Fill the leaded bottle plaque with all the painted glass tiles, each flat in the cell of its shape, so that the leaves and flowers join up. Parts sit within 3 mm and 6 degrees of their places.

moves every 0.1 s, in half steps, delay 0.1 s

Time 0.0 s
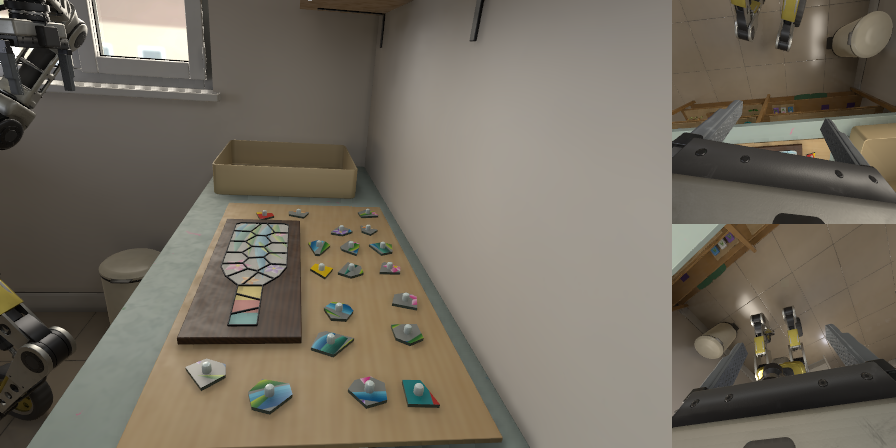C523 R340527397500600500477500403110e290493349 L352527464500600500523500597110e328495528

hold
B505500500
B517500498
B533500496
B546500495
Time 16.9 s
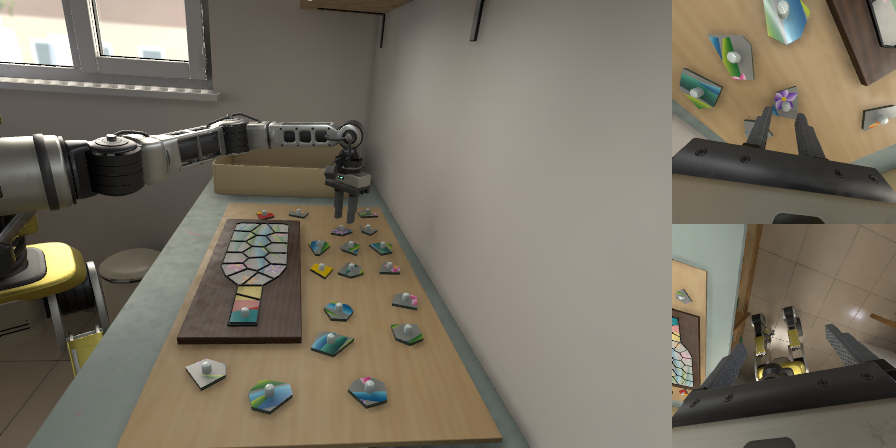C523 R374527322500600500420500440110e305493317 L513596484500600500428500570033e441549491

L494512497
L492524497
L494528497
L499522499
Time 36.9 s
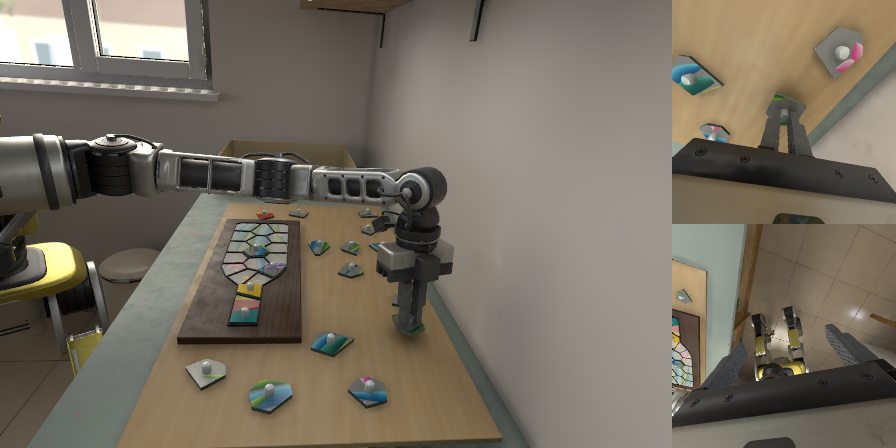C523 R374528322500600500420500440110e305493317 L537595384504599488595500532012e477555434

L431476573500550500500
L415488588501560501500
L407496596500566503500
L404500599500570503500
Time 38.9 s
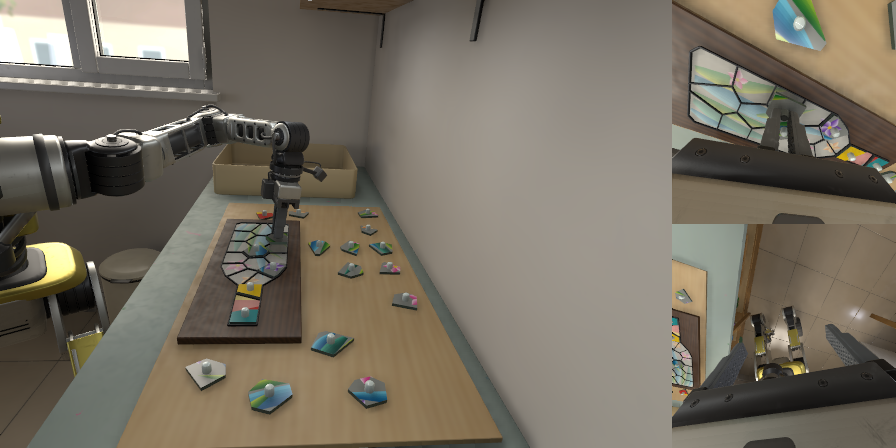C523 R374527322500600500420500440110e305493318 L474593449489599495533500406012e426546497

L499524499
L499524499
L500518500
L500510500
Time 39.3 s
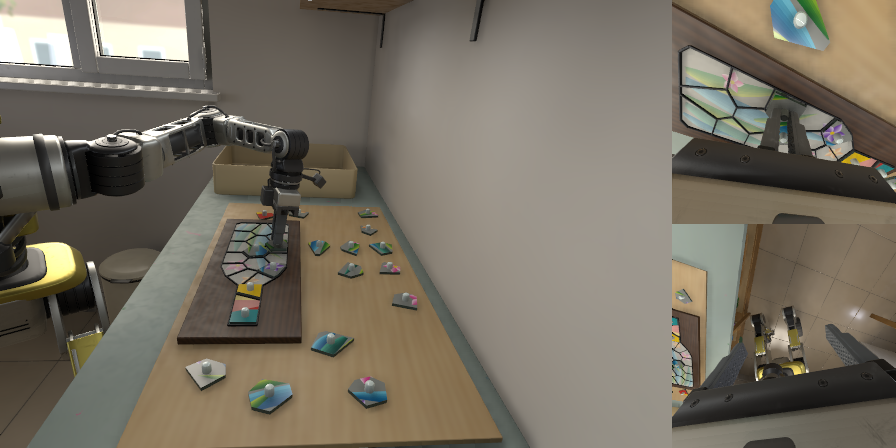C523 R374527322500600500420500440110e305493318 L474598448488599495533500406012e426546498

L500506500500500500510
hold
hold
hold
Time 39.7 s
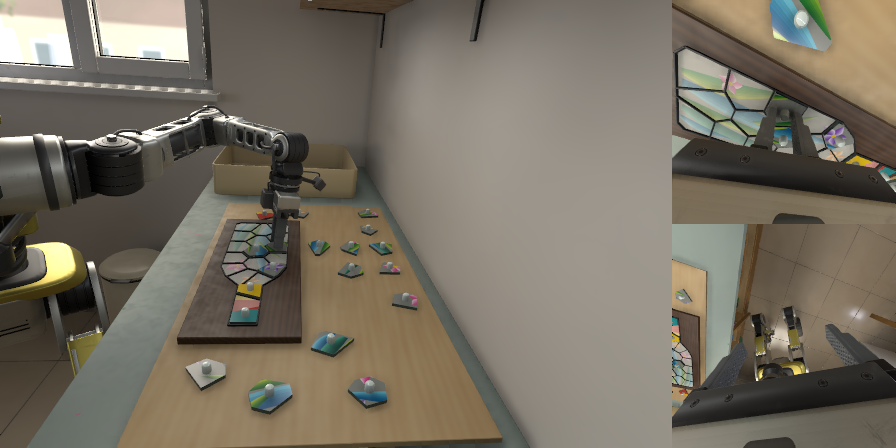C523 R374527322500600500420500440110e305493317 L474599448488599496533500406022e425546498

L500498500
L500488500
L501476501500502500500
L508470506500510500500
L518470513500524500511
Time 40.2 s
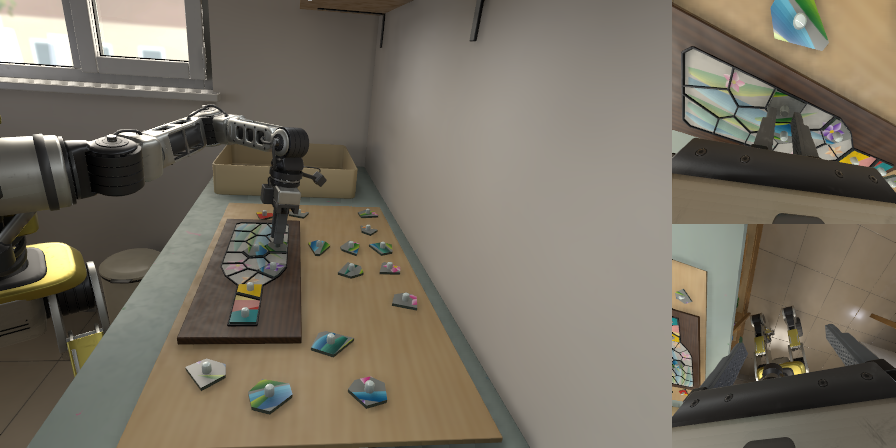C523 R374527322500600500420500440110e305493317 L475595449488599496530500405022e426545497

L536476526500548500500e523486489
L553482537500572500500e527470485
L563490545500586500500e533474482
L570498549501594499500
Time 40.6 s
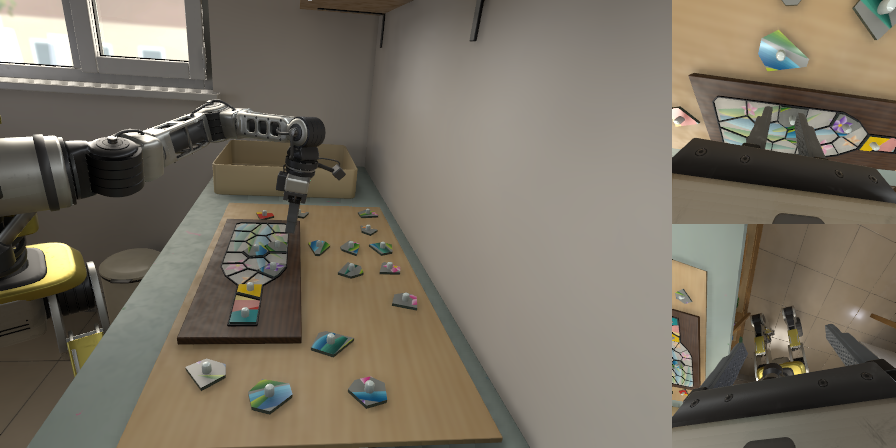C523 R374528322500600500420500440110e305493318 L483591455487599501491499400033e430542496

L574502550501598499500
L574500550500598500500
L571500550500598500500
L571500550500600497500e530510485
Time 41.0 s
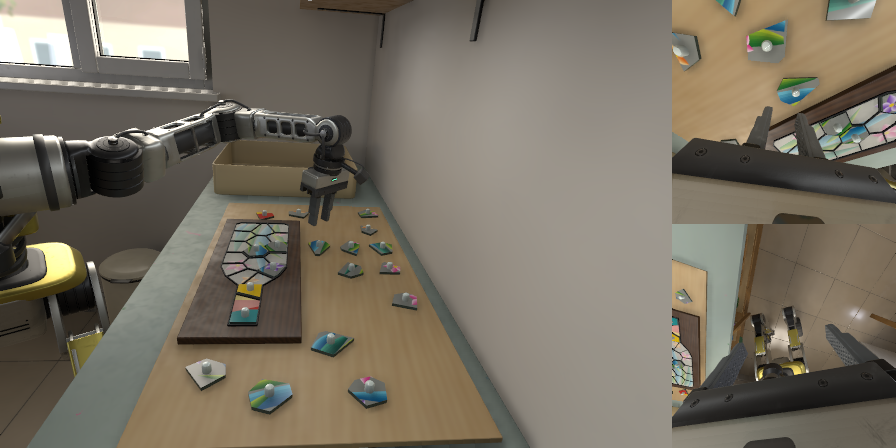C523 R374527322500600500420500440110e305493318 L499590466490599508428499430033e438541492

L574500550500600497500e527510485
L576500549500598497500e534510481
L576500549501598499500e534508478
L573500549501598499500e536512476
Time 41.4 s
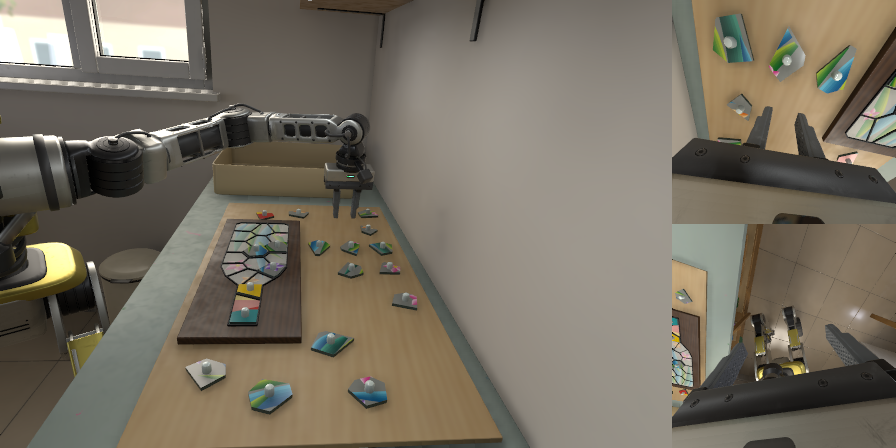C523 R374527322500600500420500440110e305493318 L516590478500599512400500505033e446543487

L567500546501592499500
L562502540499582499500
L546510530501560499500
L529518519501538499500
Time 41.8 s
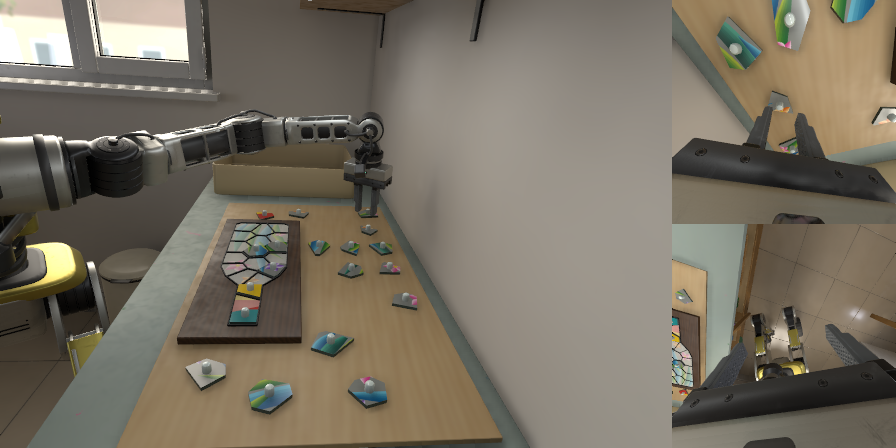C523 R374527322500600500420500440110e305493318 L528591486506599509417500556033e452545482

L514524509501518499500
L504524501
L500514500
L500504500
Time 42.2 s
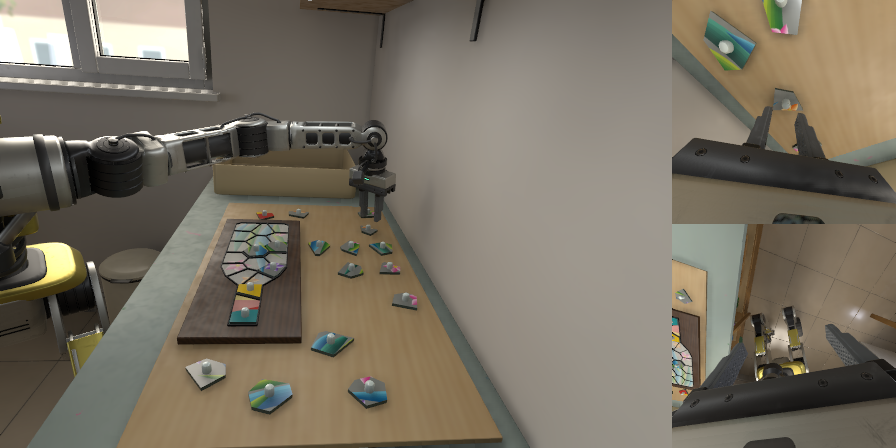C523 R374527322500600500420500440110e305493318 L530596488508599509424500565033e454546481

hold
hold
L497514500
L496526499
L496528499
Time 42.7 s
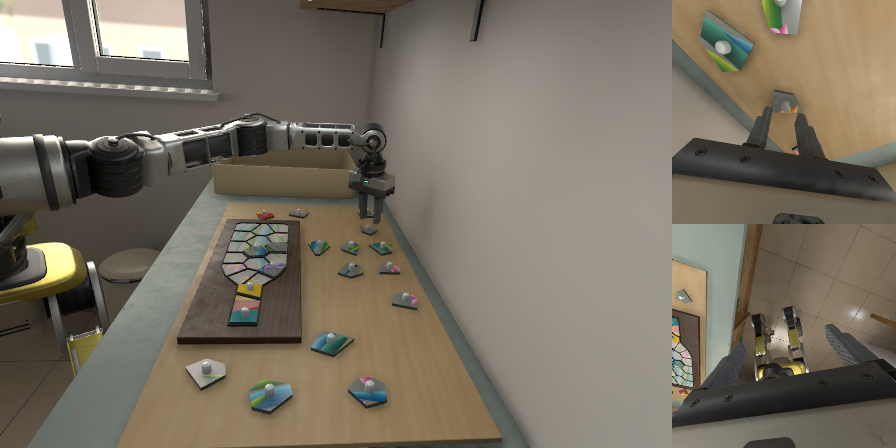C523 R374527322500600500420500440110e305493318 L530599487508599510424500565033e453546481

L497522500
L499514501
L501508501500500500467
hold
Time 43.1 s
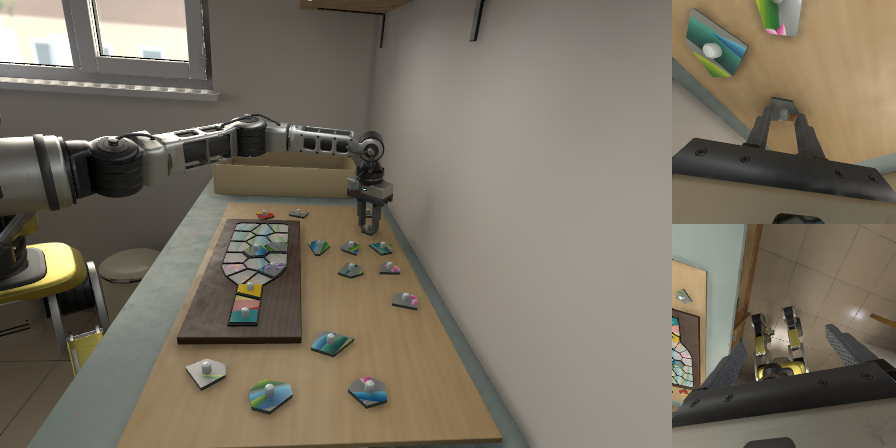C523 R374527322500600500420500440110e305493318 L530602488508599509424500565013e453546482

hold
hold
L500498500
L500484500
L497466497
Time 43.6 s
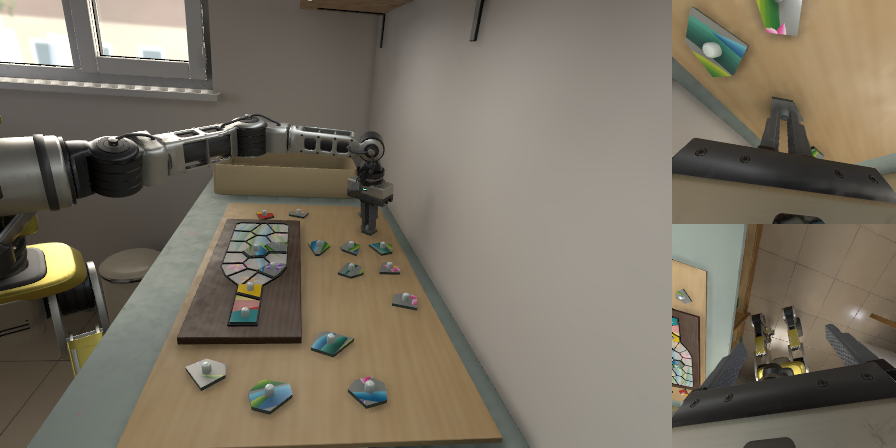C523 R374527322500600500420500440110e305493318 L530602488508599510424500565012e453546481

L490456487500492500500
L476456473500482500500
L455466446500466500500e470490524
L435474421500450500500e466494528
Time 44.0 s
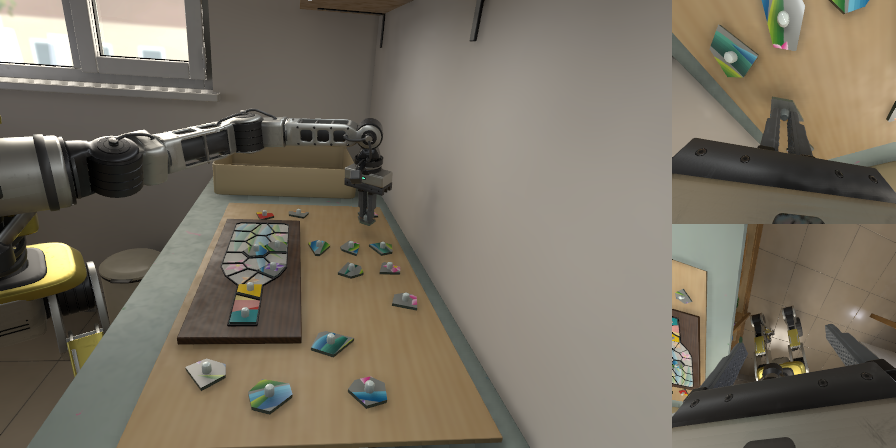C523 R374527322500600500420500440110e305493318 L526593483507599510418500557012e451545483

L419486403499438501500
L411496394499432501500
L408502391499430501500
L408502389499428501500e497504503
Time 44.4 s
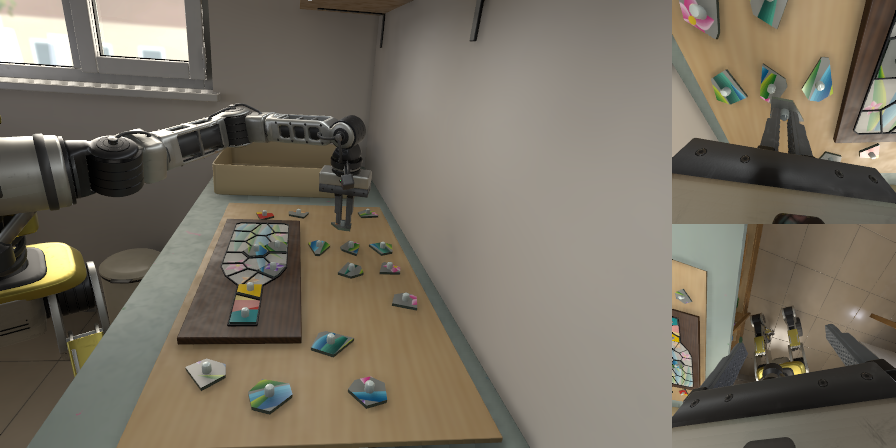C523 R374527322500600500420500440110e305493318 L509590462503599513401501515012e444543488

L408502389499428501500
L408500389499430501500
L407500390497430503500
L409500390497430503500
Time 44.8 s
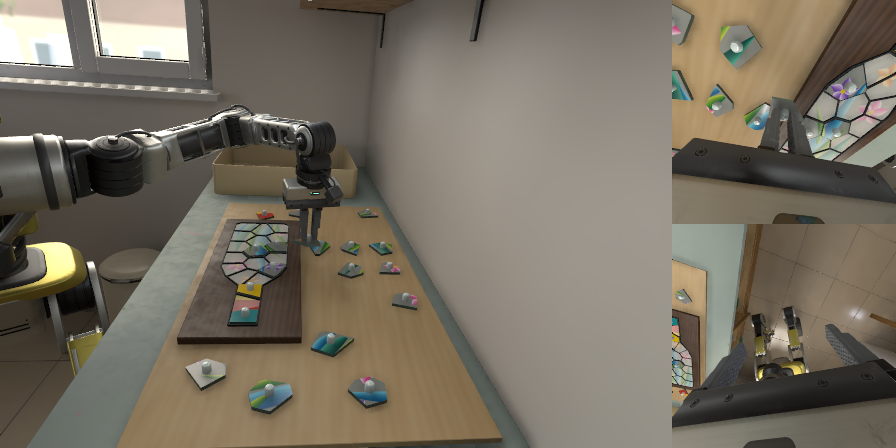C523 R374527322500600500420500440110e305493317 L490590439496599512407501464012e445543487

L415502396499434501500
L425502406499440501500e544520462
L444506431499456501500e534518469
L465510456499474501500e523510478
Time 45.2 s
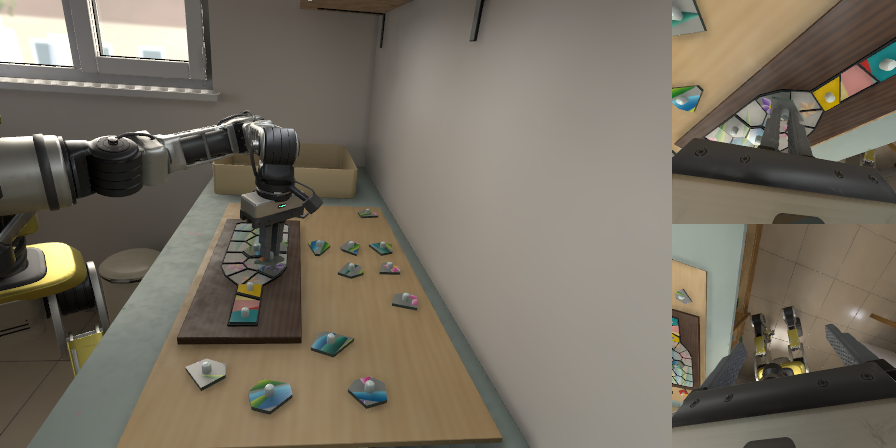C523 R374528322500600500420500440110e305493318 L472591417491599508434501425012e454546480

L483512477499488501500e510506493
L494512491
hold
hold
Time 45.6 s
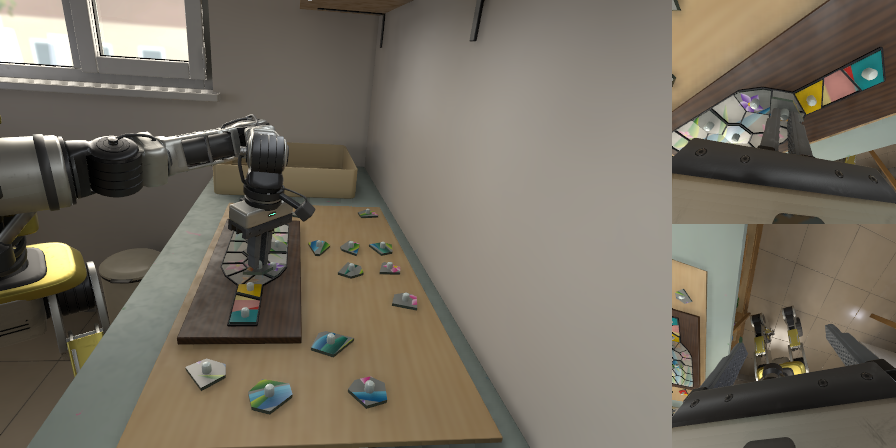C523 R374527322500600500420500440110e305493318 L470593414490599507438500421012e456547479

hold
L500514500500498500500
L501526499499496499500
L501526499
L500518500
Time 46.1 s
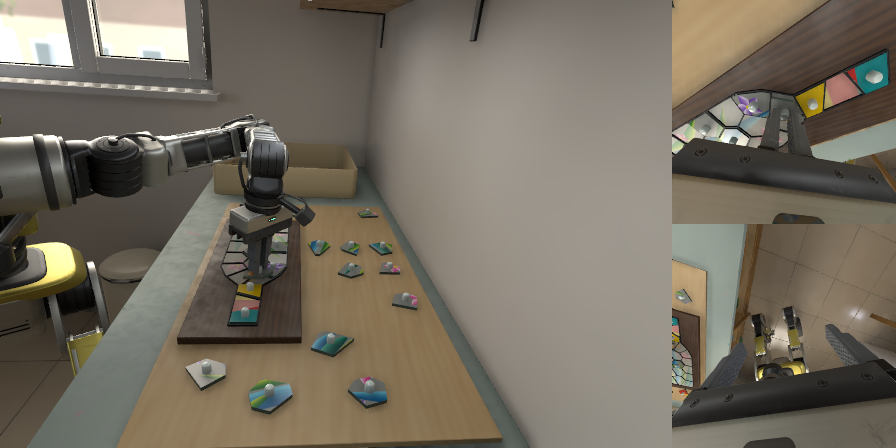C523 R374527322500600500420500440110e305493318 L470597414491599507440500420012e455546479

L500512500
L500508500500500500510
hold
L500508500
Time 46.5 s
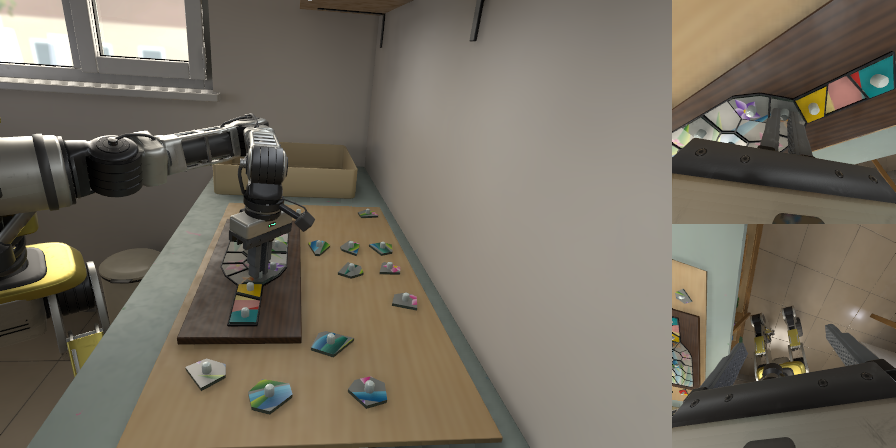C523 R374528322500600500420500440110e305493317 L470598414491599507440500420022e455546479

hold
L500496500
L500486500
L501476499
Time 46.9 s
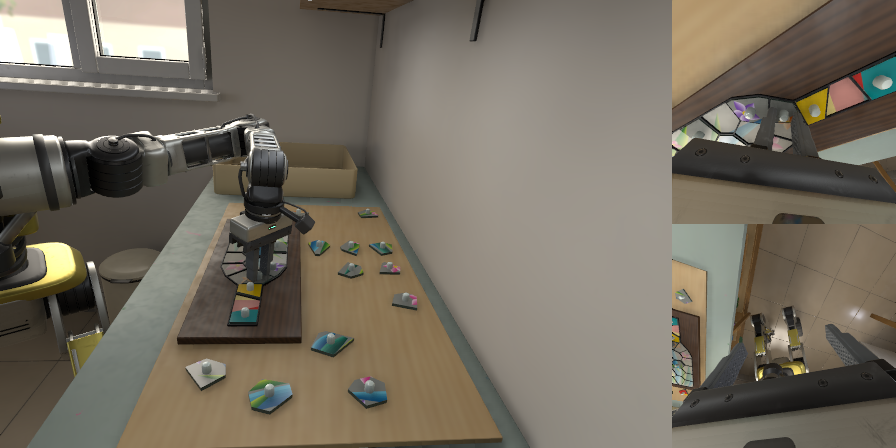C523 R374527322500600500420500440110e305493318 L470598414491599507440500420022e455546479

L510470487500498500500
L522470471500496500511
L543476444499494499500
L563484419499490496500
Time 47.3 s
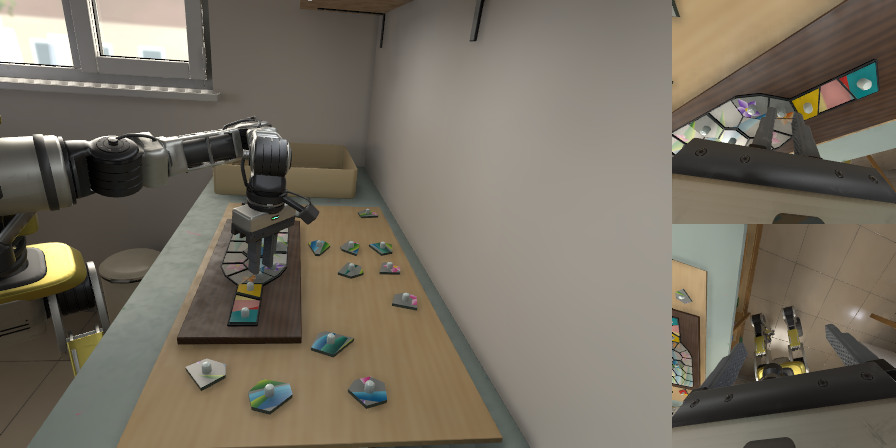C523 R374527322500600500420500440110e305493318 L473592409491599506441500419033e461549473

L578492399497488494500
L583498391497486494500
L585500387497486494500e545528378
L585502387496486493500e533516376
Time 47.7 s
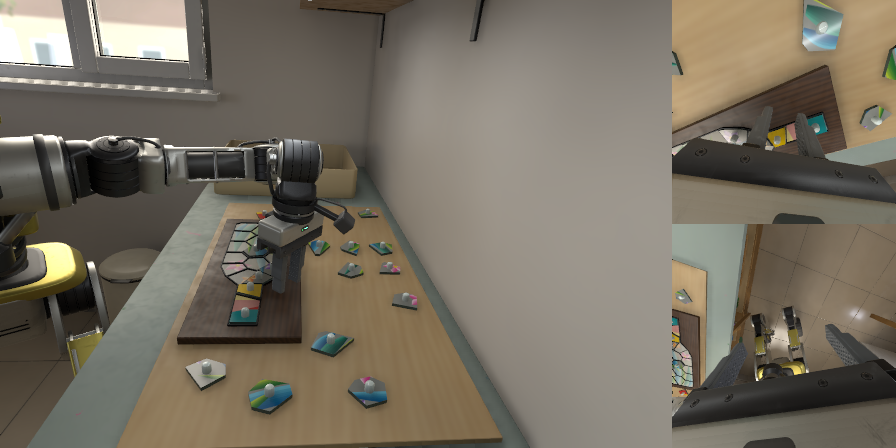C523 R374527322500600500420500440110e305493318 L490591388493600504449500414033e474558448

L588500387496488493500e521494379
L586502391496488493500
L582500398497488491500
L572502408499488493500
